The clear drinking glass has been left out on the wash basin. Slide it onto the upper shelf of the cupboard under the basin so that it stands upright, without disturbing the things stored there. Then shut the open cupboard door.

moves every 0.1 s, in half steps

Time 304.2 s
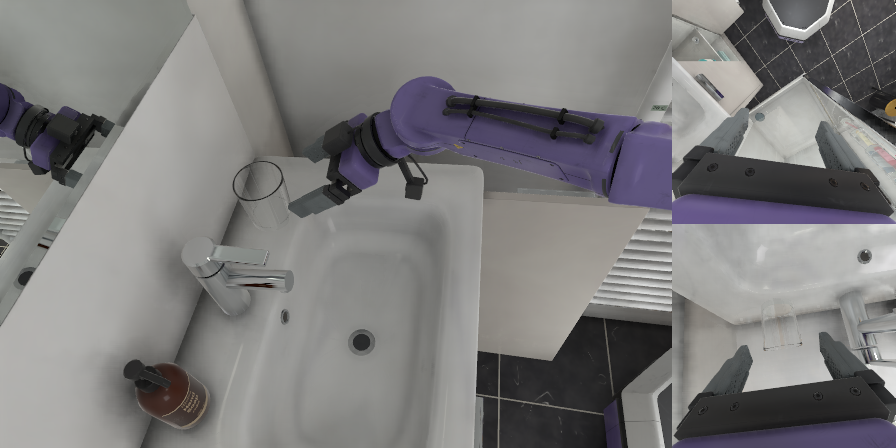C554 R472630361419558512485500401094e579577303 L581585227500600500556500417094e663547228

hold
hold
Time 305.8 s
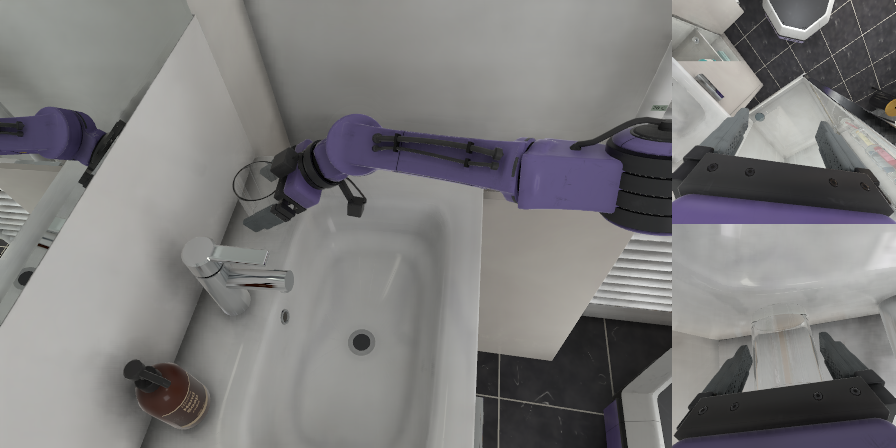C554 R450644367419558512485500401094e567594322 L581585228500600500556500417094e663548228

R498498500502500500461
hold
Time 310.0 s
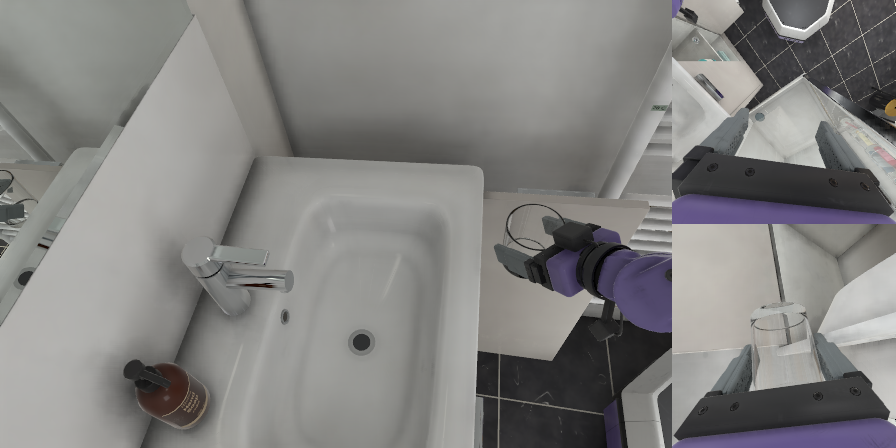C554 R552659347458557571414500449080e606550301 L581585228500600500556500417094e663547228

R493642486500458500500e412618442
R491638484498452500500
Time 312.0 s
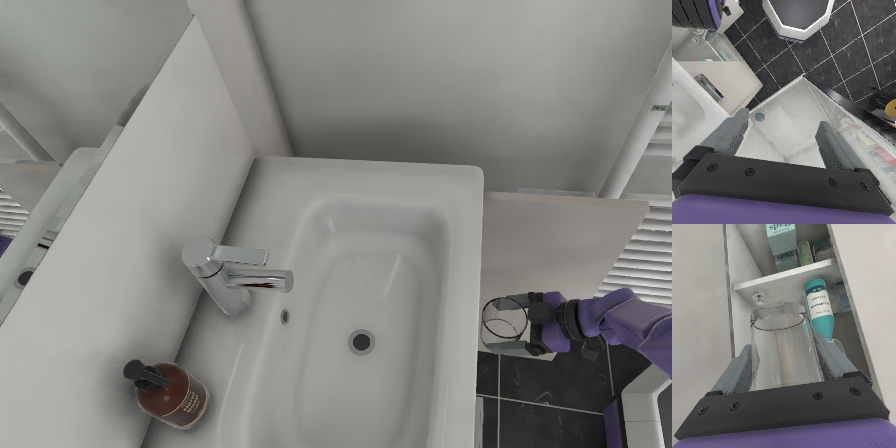C554 R547721339421557521474500403080e584615288 L581585227500600500556500417094e663547228

R484562507502496500500
R479584510500494500500
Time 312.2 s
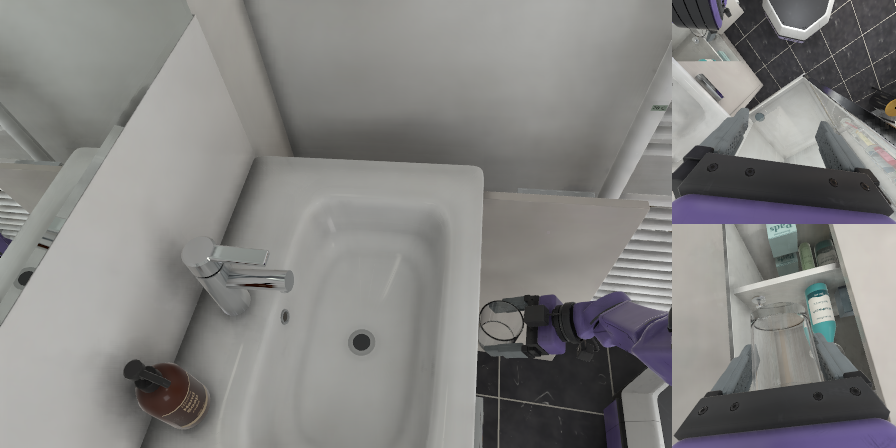C554 R545726340420557520475500403080e584619289 L581585227500600500556500417094e663547228

R471604512500494500500
R464612515500492500500
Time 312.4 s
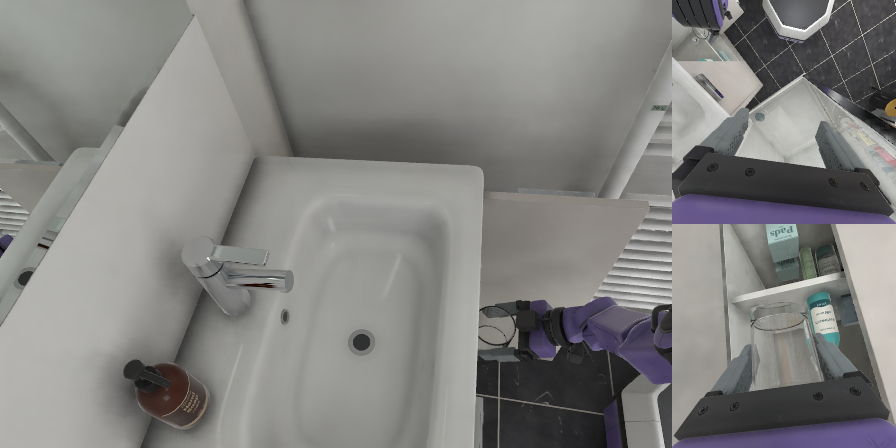C554 R543734341420557519477500403080e583626292 L581585227500600500556500417094e663547228

R451606518
R439590520500494498500
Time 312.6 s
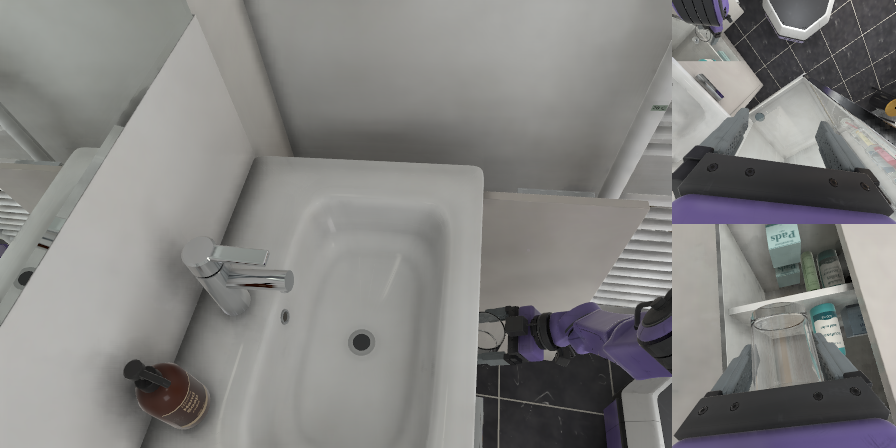C554 R539743342419557518479500402080e583634297 L581585227500600500556500417094e663547228

R426566521
R418546519500496498500
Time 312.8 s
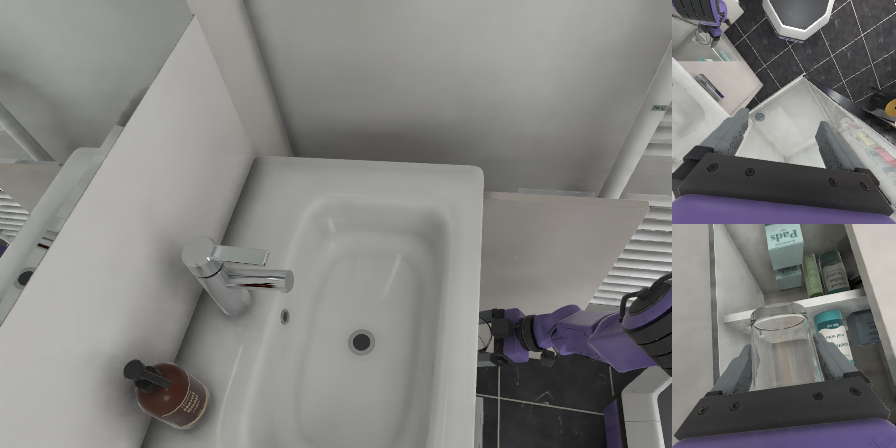C554 R533749344420557517480500402080e583639302 L581585228500600500556500417094e663547228

R416528519
R415516517500498500500
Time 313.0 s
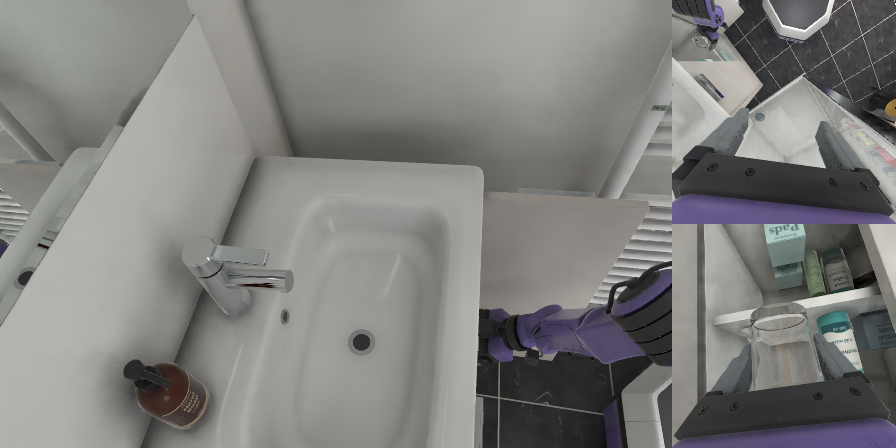C554 R527751345420557516480501402080e582641307 L581585228500600500556500417094e663547228

R417508517
R417504517
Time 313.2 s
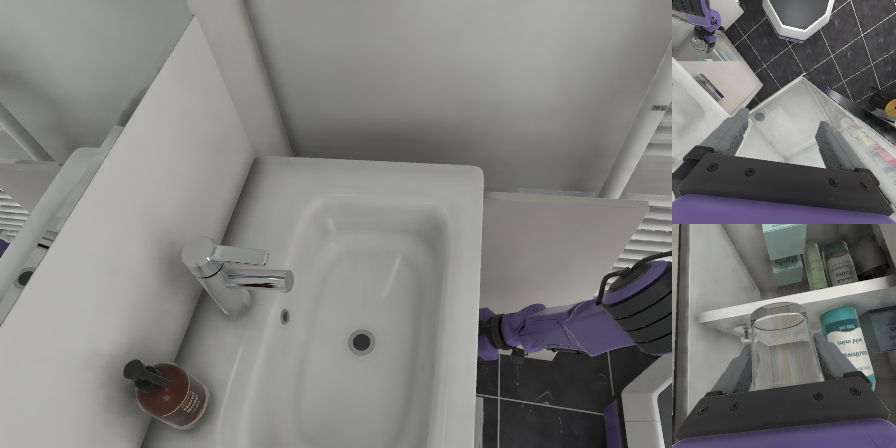C554 R520752346420557516481501402080e581642310 L581585228500600500556500417094e663547228

R417504517
R419502515
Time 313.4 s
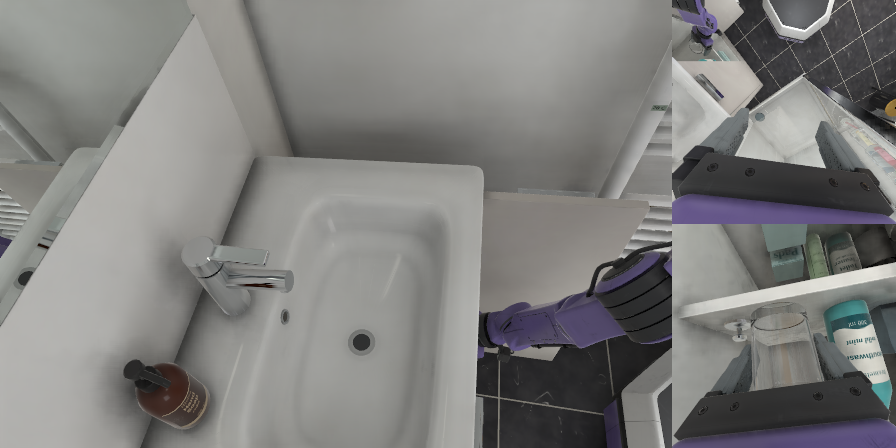C554 R514753348420557516481500402080e580643314 L581585228500600500556500417094e663547228

R430502514
R443500510
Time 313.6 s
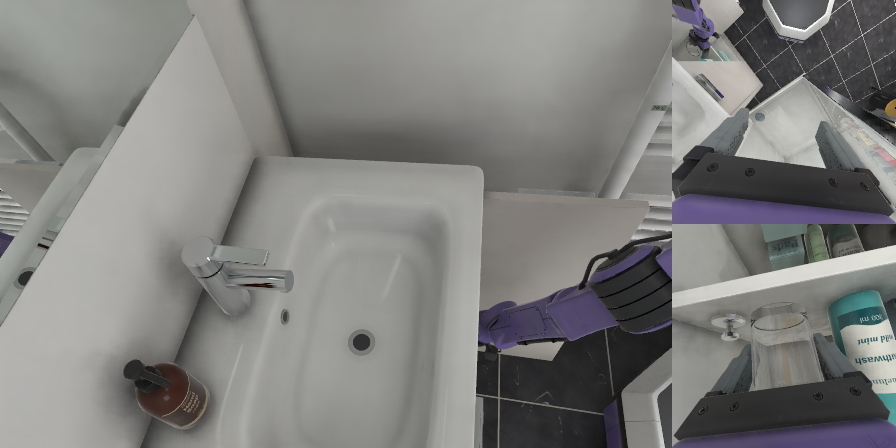C554 R508753349420557516481500402080e580645318 L581585228500600500556500417094e663547228

R464500507
R481498504
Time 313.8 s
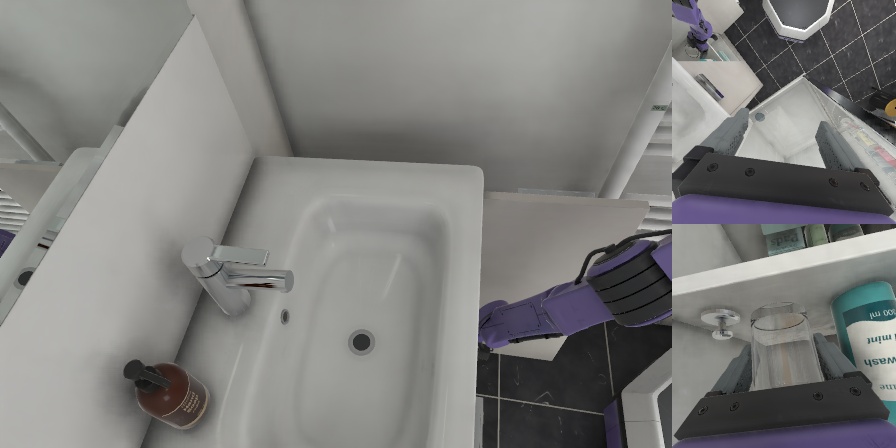C554 R505753349420557516481501402080e580646320 L581585228500600500556500417094e663547228

hold
hold
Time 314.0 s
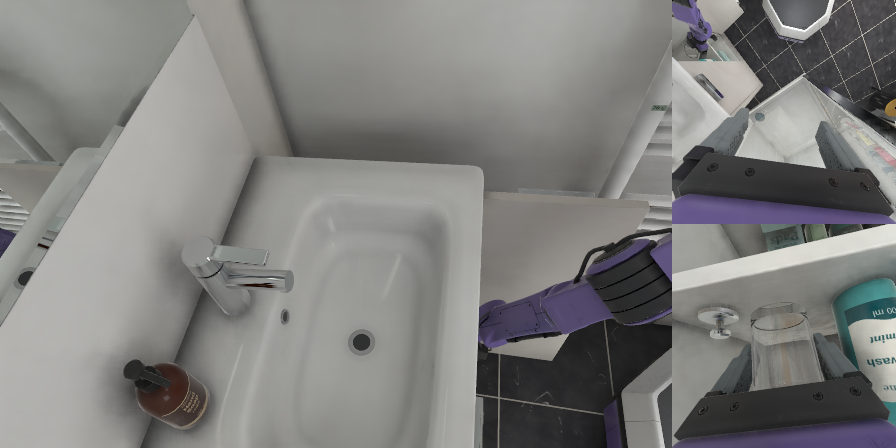C554 R504753350420557516481500402080e580646321 L581585227500600500556500417094e663547228

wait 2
R500500498
R500504498
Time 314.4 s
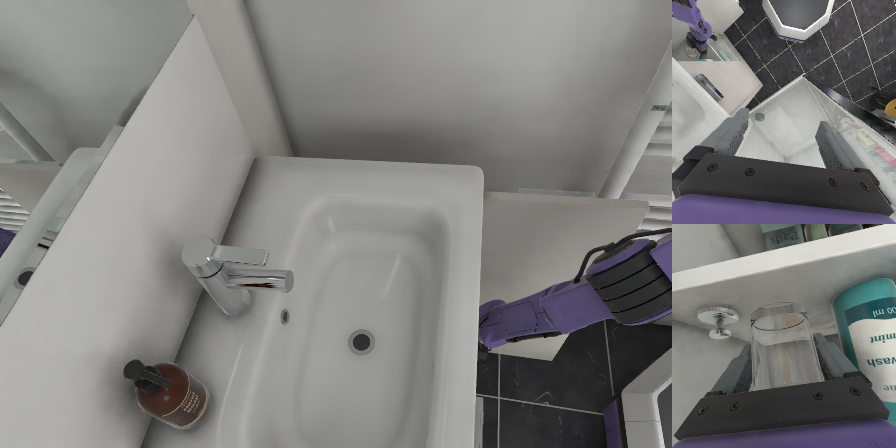C554 R504753349420557516481500402080e580646321 L581585228500600500556500417094e663547228

R502506498
R502506500
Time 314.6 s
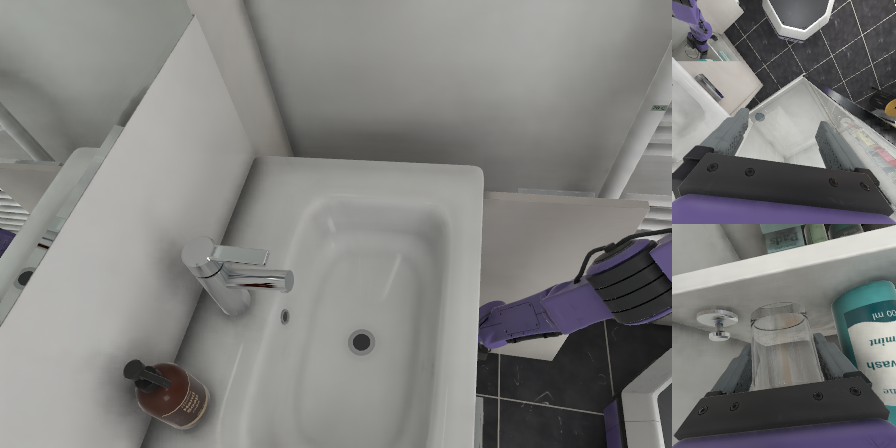C554 R504754349420557516481500402080e580647321 L581585228500600500556500417094e663547228

R502506500
R500506500
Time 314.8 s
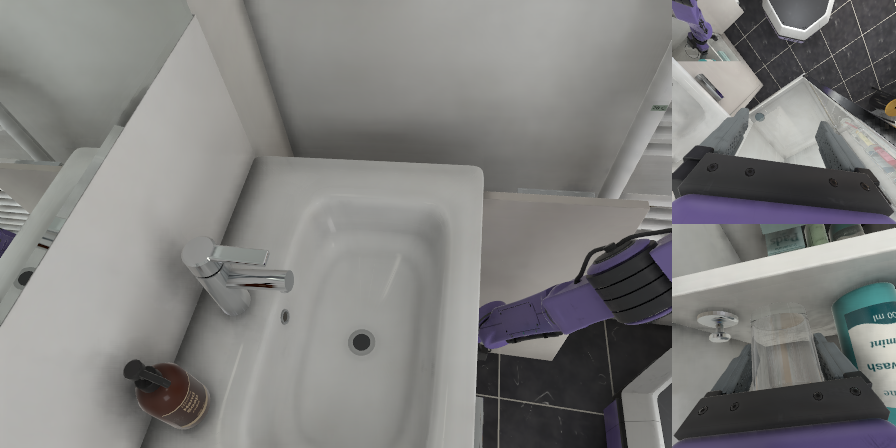C554 R504754349419557516481500402080e580647322 L581585227500600500556500417094e663547228

R500498500
hold
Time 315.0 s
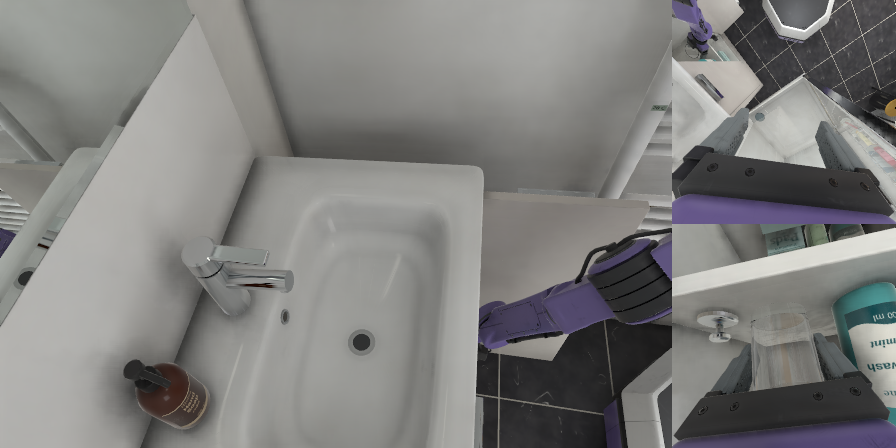C554 R504754349419557516481500402080e580647322 L581585227500600500556500417094e663547228

hold
hold
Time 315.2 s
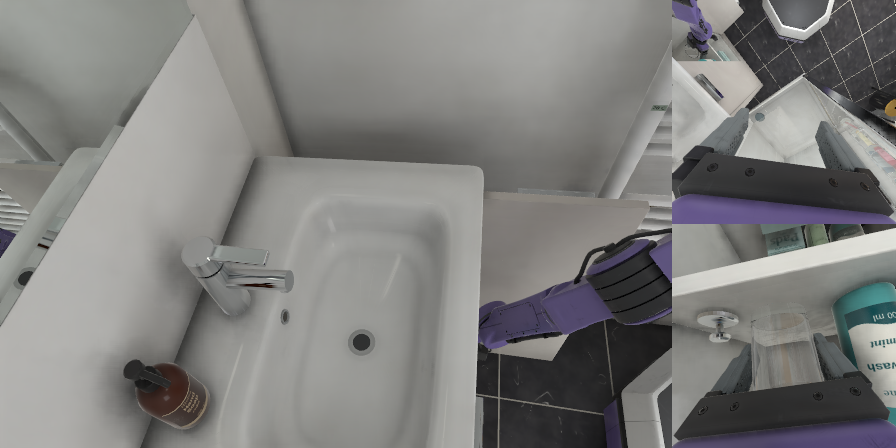C554 R504754349419557516481500402080e580647322 L581585228500600500556500417094e663547228

hold
hold
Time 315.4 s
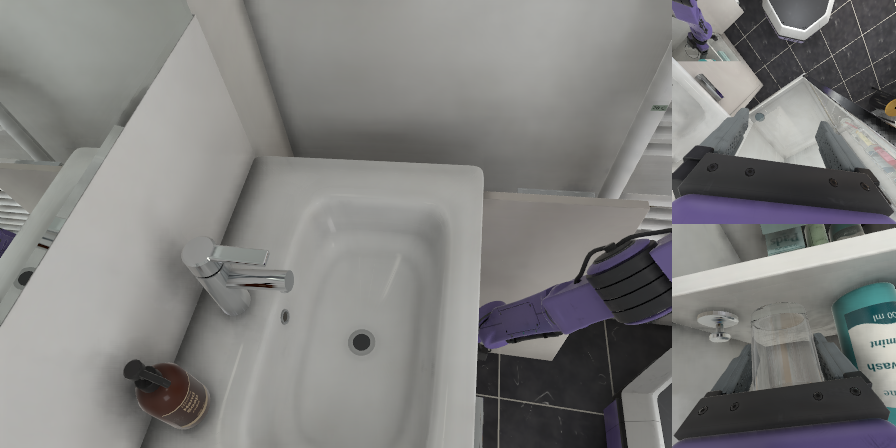C554 R504754349420557516481500402080e580647322 L581585227500600500556500417094e663547228

R500498500500500500514
R500498500500500500508
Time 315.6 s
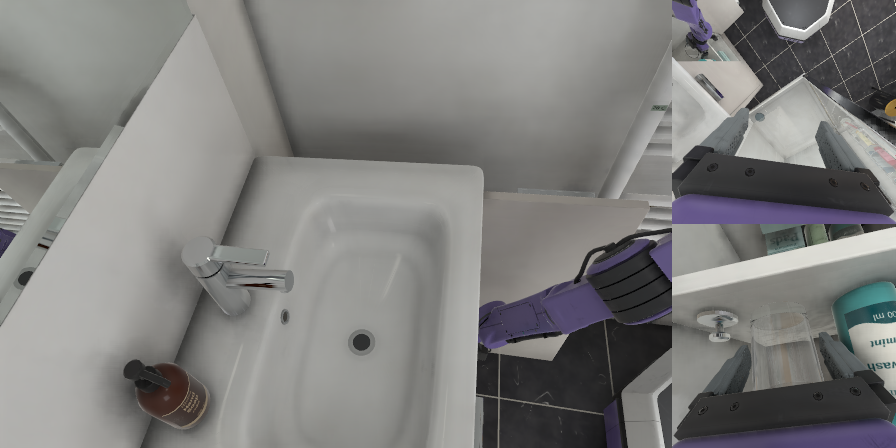C554 R504754349419557516481500402094e580647322 L581585227500600500556500417094e663547228

hold
hold
R508500500
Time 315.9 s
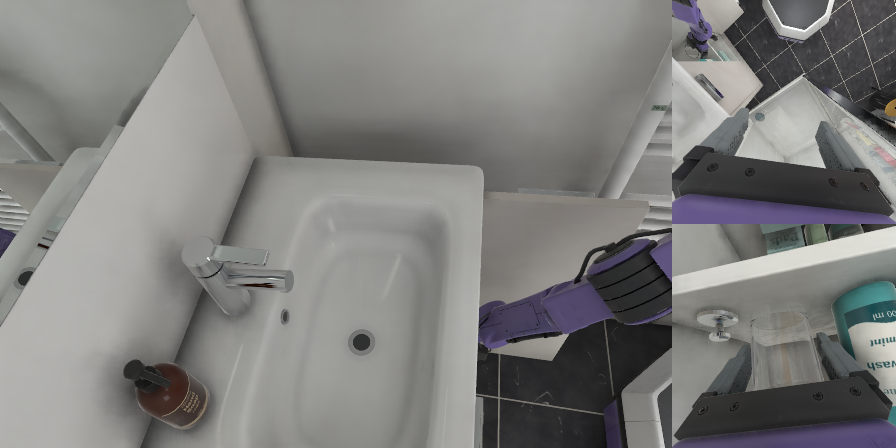C554 R504754349420557516481500402088e580647322 L581585227500600500556500417094e663547228

R526498495
R547494490
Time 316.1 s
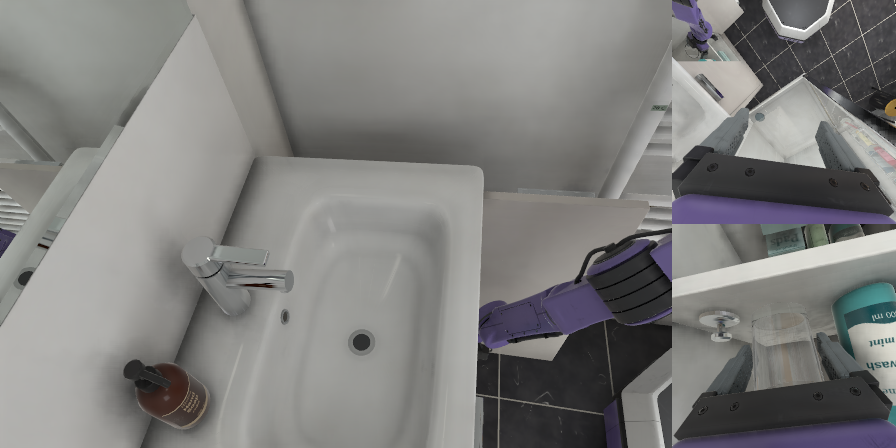C554 R506754349420557516481500402088e580646321 L581585228500600500556500417094e663547228

R573490485
R592486483
